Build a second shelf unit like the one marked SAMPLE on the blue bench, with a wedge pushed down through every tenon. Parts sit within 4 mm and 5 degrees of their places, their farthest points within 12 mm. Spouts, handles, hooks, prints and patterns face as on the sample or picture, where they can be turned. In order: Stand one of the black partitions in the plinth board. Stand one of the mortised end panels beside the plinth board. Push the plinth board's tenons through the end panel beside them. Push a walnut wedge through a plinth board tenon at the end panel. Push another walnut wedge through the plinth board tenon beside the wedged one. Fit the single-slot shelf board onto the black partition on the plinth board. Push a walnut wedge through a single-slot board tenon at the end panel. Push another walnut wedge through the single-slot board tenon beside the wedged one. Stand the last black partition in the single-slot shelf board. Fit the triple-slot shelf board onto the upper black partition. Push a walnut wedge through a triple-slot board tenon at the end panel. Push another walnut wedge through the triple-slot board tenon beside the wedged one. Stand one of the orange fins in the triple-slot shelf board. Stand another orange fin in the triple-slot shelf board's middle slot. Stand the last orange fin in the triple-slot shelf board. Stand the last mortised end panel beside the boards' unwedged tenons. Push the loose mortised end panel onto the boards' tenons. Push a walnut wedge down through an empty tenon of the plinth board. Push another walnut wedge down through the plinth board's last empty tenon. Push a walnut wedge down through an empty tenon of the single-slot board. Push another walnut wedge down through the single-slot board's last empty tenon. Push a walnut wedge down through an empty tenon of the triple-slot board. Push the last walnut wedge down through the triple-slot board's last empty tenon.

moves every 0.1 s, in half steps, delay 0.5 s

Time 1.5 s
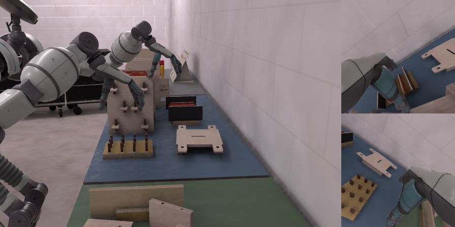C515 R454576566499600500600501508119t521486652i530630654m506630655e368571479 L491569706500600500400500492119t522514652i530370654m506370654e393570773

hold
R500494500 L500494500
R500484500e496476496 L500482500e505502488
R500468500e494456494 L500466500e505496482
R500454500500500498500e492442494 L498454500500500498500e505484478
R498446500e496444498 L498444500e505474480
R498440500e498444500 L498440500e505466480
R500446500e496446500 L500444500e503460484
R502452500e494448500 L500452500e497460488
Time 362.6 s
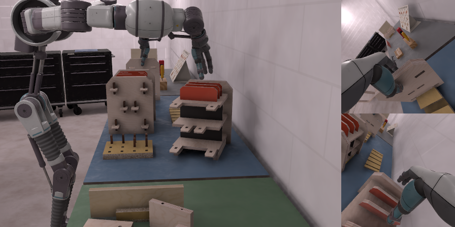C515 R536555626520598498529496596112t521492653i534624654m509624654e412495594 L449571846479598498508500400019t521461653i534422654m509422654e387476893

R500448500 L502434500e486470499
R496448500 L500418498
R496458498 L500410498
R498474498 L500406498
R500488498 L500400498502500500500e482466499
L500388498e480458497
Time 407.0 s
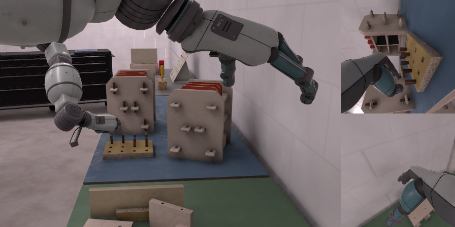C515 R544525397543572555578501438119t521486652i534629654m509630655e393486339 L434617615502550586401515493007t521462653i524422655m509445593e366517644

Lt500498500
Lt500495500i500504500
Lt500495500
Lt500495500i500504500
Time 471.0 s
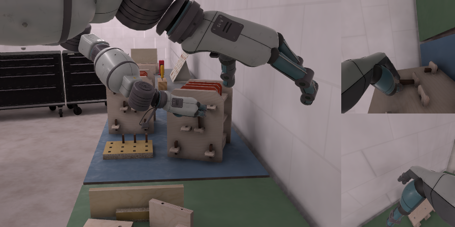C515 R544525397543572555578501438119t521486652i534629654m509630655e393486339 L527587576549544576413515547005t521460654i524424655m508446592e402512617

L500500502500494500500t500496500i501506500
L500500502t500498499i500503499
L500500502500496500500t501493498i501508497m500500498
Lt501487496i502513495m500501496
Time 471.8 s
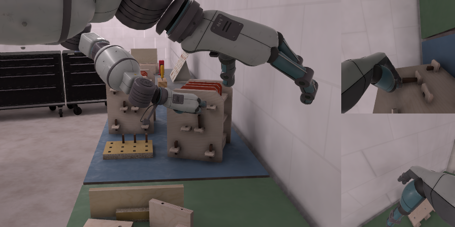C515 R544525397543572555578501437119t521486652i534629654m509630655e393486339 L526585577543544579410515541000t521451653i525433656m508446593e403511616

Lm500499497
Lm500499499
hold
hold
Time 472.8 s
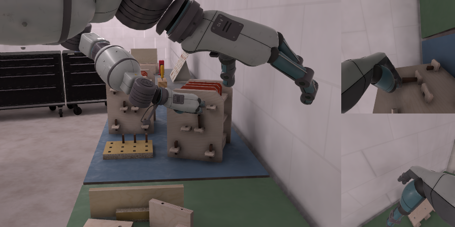C515 R544525397543572555578501438119t521486652i534629654m509630655e393486339 L526585578542544579410515540000t521450653i525434655m509445585e404511616

L502538508500494502500i501504499
L502546508500494502500t501496499i502507498m500500501
L502550508500492504500t501495499i502509498m500500498
L501554510500492504500t502491497i503515495
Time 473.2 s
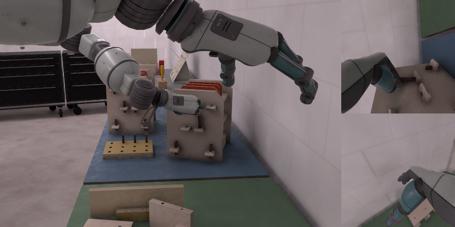C515 R544525397543572555578501437119t521486652i534629654m509630655e393486339 L526586578542544580409516539000t521450653i525433655m509445585e404513615

L502554508500492504500t502486496i504521493m500500496
L499554510500494506500t501490497i503519494m500500496
L502540508t500499500i502510497
Lt500504500i502507498m500499497
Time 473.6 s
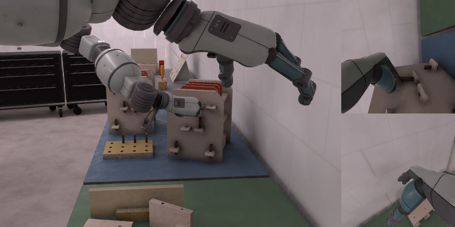C515 R543525397543572555578501437119t521486652i534629654m509630655e393486339 L526588578540543581408517536000t521449652i524430656m509445585e405514613

Lt500503500m500500501
Lm500500503
Lt500498499i502510497m500501505
Lt501491498i503517495m500500503
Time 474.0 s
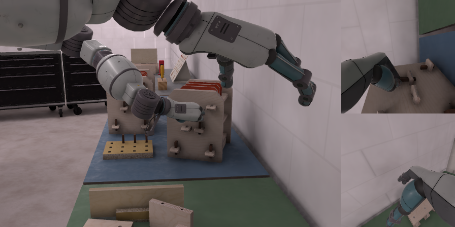C515 R543526397543572555578501438119t521486652i534629654m509630655e393486339 L526593578536543583407517532000t522444651i524429656m509445581e407518610

Lt502487496i504521493m500500499
L497530510t501491497i503518494m500500496
L493530510t500500499i502510497
L491532512t500503500i501506498m500499497
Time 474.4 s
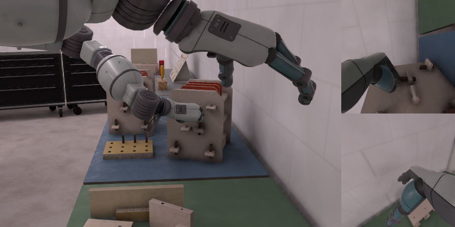C515 R543525397543572555578501437119t521486652i534629654m509630655e393486339 L526593578536543583407517531000t521448652i524429656m509445581e407518610

L491532512m500500501
L493530512t500499500i502511497m500500504
L495530512t501492498i503518495
Lt502488496i505524492m500500501
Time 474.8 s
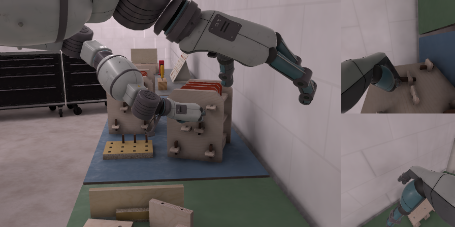C515 R543525397543572555578501437119t521486652i534629654m509630655e393486339 L526593578536543583407517531000t521445651i524430656m509445582e407518610

Li504524492m500499498
Lt501498499i503516495m500500496
Lt500505501i501508498
L497530510m500500499
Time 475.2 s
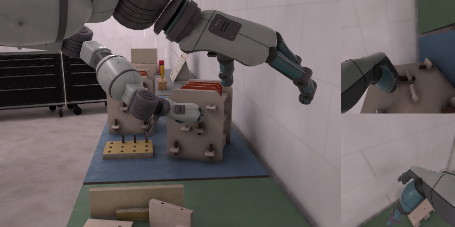C515 R543525397543572555578501437119t521486652i534629654m509630655e393486339 L525594579536543583407517531000t521447651i524426657m509445581e406519610

Li502508498m500500502
L495528510t500499500i502511497m500500504
L495526510t501492498i503518495e500498500
L498512506t501487496i504523492m499500500e500490502
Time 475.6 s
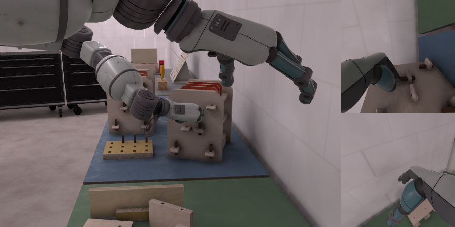C515 R543525397543572555578501438119t521486652i534629654m509630655e393486339 L525594579536543583407517531000t522443650i524428656m509445581e406518611

L498494498i504522492m500500498e502486500
L495482480t501497498i503514495m500500501e504486496
L484472463500496504500t500509501i501499499m500501507e508484492
L446482467498490502500t499517501i498489500m500500508e498492502
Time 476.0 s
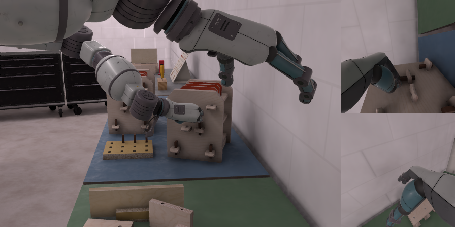C515 R543525397543572555578501438119t521486652i534629654m509630655e393486339 L525594579536543583407517531000t522447651i524427657m509445582e406518611

L408506489498484502500t499516501i498489500m500500508e483504521
L389524512498482500500t500511501i499492500m500500505e468512534
L389536526496482502500t500504501e466518536
L392542537498482502500e462520538
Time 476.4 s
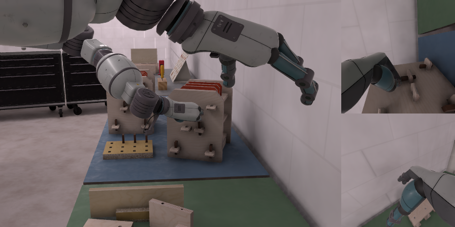C515 R544525397543572555578501438119t521486652i534629654m509630655e393486339 L525592578535544583406515531000t522445651i525432656m509445582e406516611

L394546541498482502500t500499500e460522538
L396546543498484502500t500499500e456524538
L399544549498486502500i499501500e454520540
L401544557500486500500e450518543
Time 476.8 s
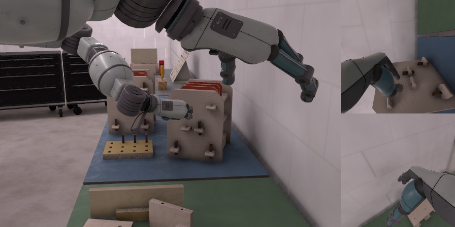C515 R544525397543572555578501438119t521486652i534629654m509630655e393486339 L509590574528545585404515523008t521462652i524421655m509446592e404516615

L403544565500486500500i500501500e446516543
L408538571498486502500e440512545
L414534576498486502500e436506547
L414536580498488502500t500499500e434506545
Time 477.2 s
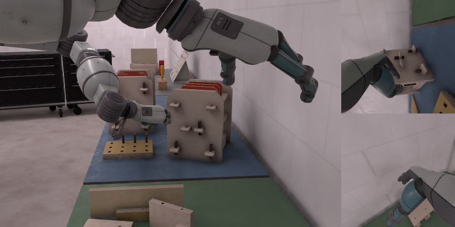C515 R544525397543572555578501438119t521486652i534629654m509630655e393486339 L488598582518548586402515512008t521462653i524421655m509446593e395519623

L420530580500488500500e432500545
L432524575498490500500e436496539
L443524563498492502500e448498529
L462526542500494502500
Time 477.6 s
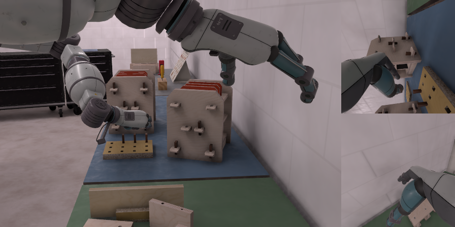C515 R544524397543572555578501438119t521486652i534629654m509630655e393486339 L468605595511548587401516504008t521462653i524422655m509446593e384522632

L483522521
L496516506
hold
hold
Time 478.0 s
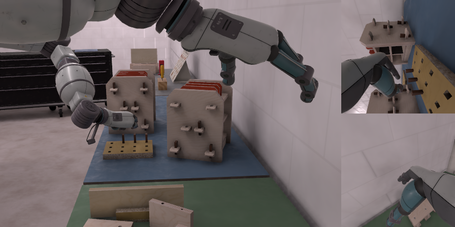C515 R544524397543572555578501438119t521486652i534629654m509630655e393485339 L452611611504550587401516496007t521461653i524422655m509446593e370522642

hold
L500516500
L500530500
L500540500
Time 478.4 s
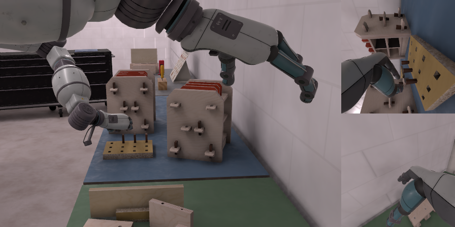C515 R544525397543572555578501437119t521486652i534629654m509630655e393486339 L447615617502550587401515493007t521461653i524422655m509446593e366522644

L500538500
L500530502
L498520500e508506492
L500508500
